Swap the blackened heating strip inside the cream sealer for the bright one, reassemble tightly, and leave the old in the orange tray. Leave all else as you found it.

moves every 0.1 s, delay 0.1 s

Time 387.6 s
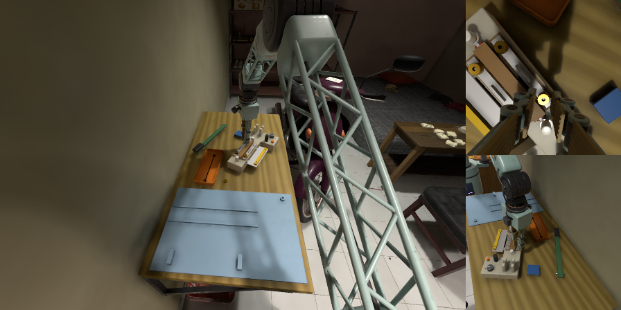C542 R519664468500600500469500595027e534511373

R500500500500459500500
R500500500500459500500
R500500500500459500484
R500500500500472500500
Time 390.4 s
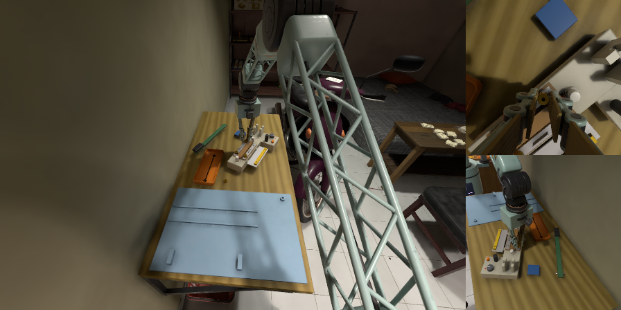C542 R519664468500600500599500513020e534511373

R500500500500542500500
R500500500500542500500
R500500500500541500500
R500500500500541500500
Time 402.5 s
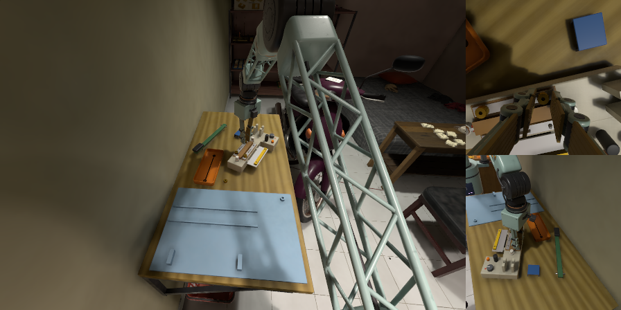C542 R519664468500600500572500569027e534511373

R500500500500460500500
R500500500501460500500
R500500500501459500500
R500500500500460500500
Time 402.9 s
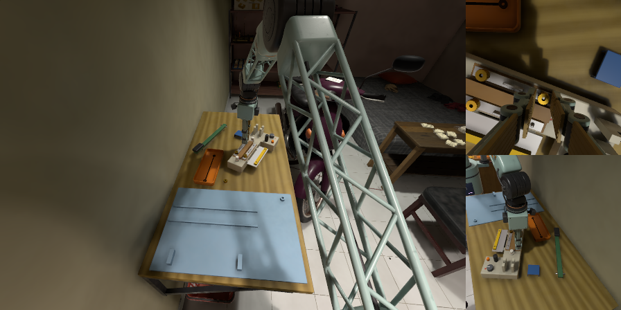C542 R519664468500600500520500598027e534511373

R500500500500460500500
R500500500500460500500
R500499500500460500500
R500500500500460500500
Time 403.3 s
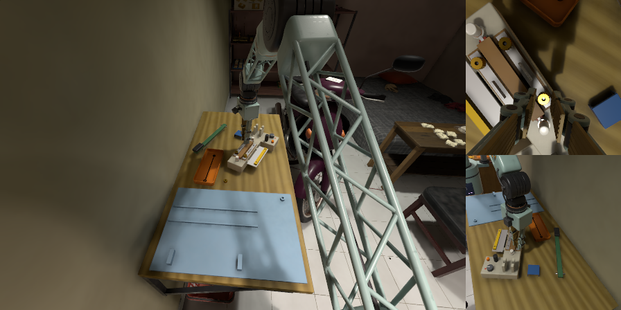C542 R519664468500600500461500592027e534511373

R500501500500460500500
R500500500501460500500
R500500500500460500500
R500500500500459500500
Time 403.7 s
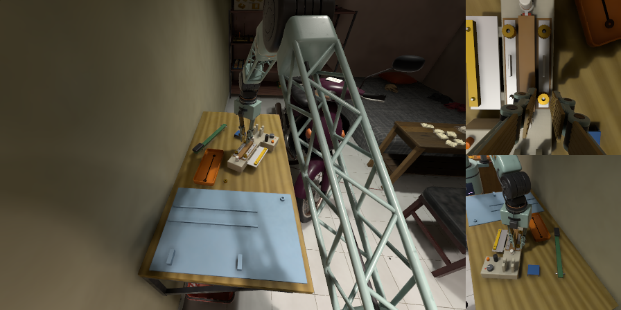C542 R519664468500600500416500554027e534511373

R500500501500467500473
R500500500500483500500
hold
hold
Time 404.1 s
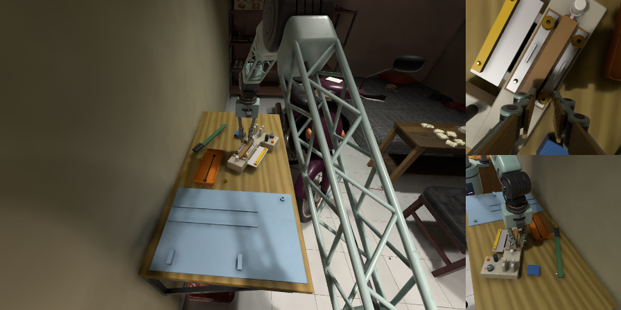C542 R519664468500600500401500511024e534511373

hold
hold
hold
hold
R500500500500517500500
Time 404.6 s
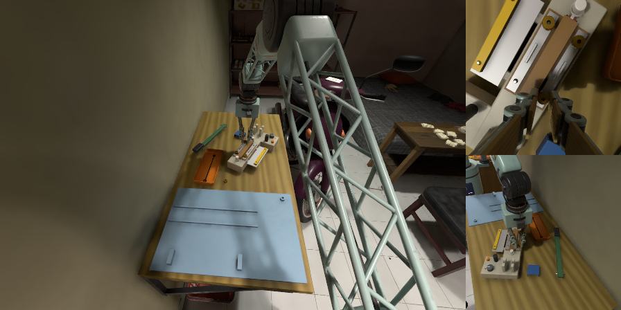C542 R519664468500600500401500511020e534511373

R500500500500534500500
R500500500500540500500
R500500500500540500500
R500500500500540500500
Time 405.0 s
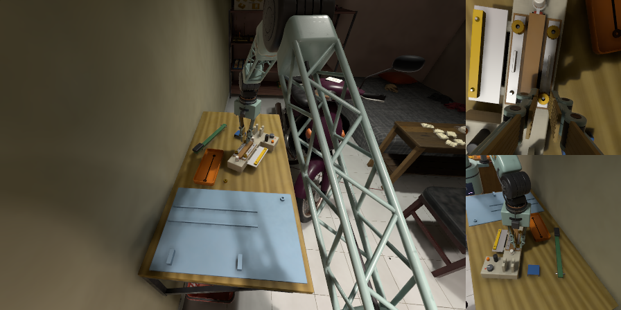C542 R519664468500600500416500555020e534511373

R500500500500540500500
R500500500500540500500
R500500500500541500500
R500500500500540500500
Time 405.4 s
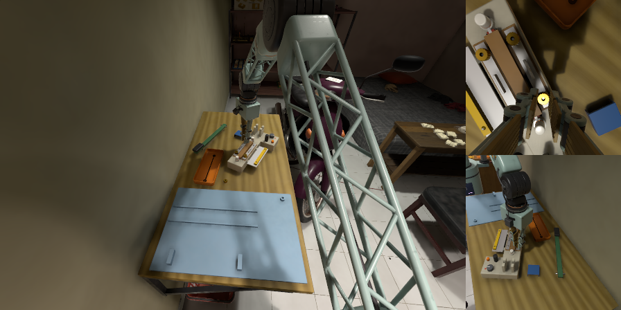C542 R519664468500600500463500593020e534511373

R500500500500540500500
R500500500500540500500
R500500500500540500500
R500500500500540500500
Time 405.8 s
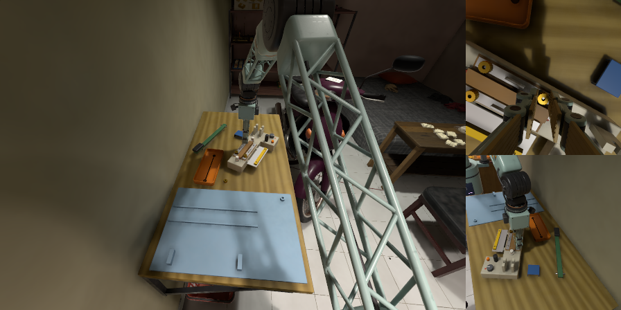C542 R519664468500600500522500598020e534511373

R500500500500541500500
R500500500500541500500
R500500500500540500500
R500500500500540500500
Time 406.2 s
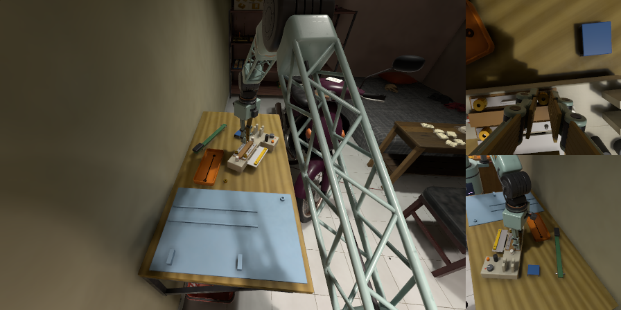C542 R519664468500600500574500568020e534511373

R500500500500540500500
R500500500500540501500
R500500500500540501500
R500500500500541500500
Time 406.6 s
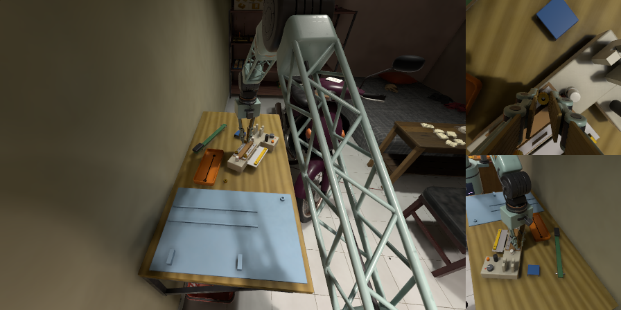C542 R519664468500600500599500514020e534511373

R500500500499541500500
R500500500500540501500
R500500500500540500500
R500500500500540500500
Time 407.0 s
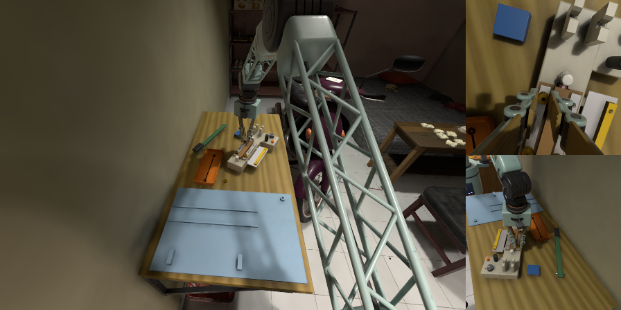C542 R519664468500600500590500456020e534511373

R500500500500540500500
R500500500500540500500
R500500500500541500500
R500500500500541501500
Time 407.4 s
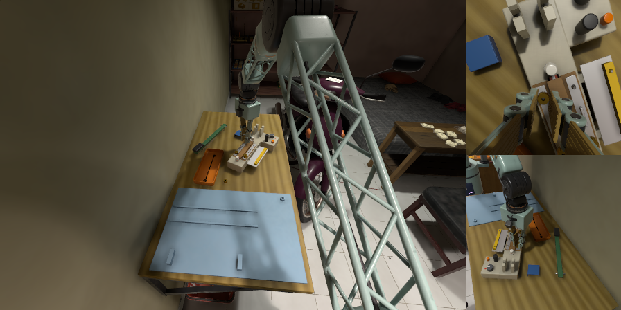C542 R519664468500600500548500413020e534511373

R500500500500540500500
R500500500500540500500
R500500500500540500500
R500500500500541500500
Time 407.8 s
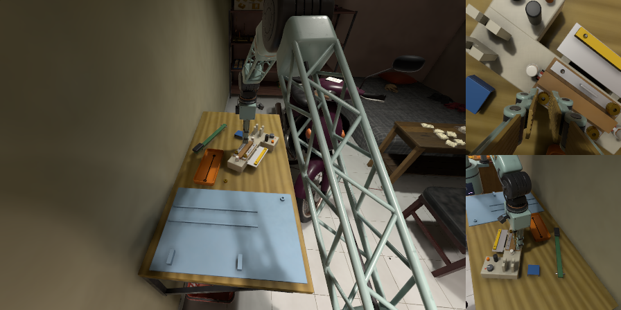C542 R519664468500600500490500400020e534511373

R500500500500541500500
R500500500500541500500
R500500500500541500500
R500500500500531500500
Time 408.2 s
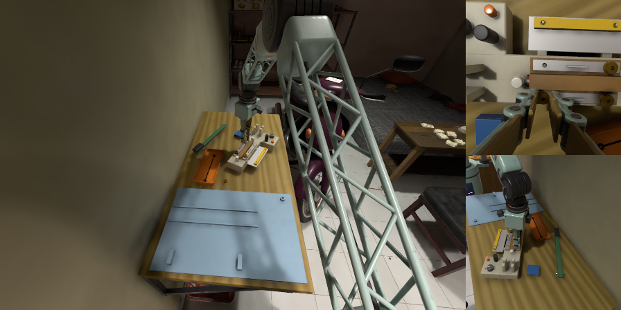C542 R519664468500600500436500423020e534511373

R500500500500515500500
hold
hold
R500500500500511500500
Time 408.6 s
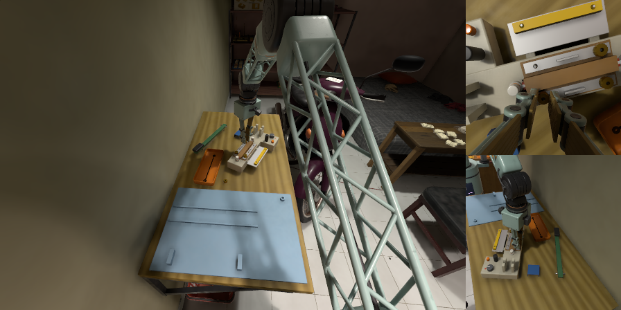C542 R519664468500600500422500438019e534511373

R500500500500520500500
R500500500500515500500
hold
R500500500500502500500
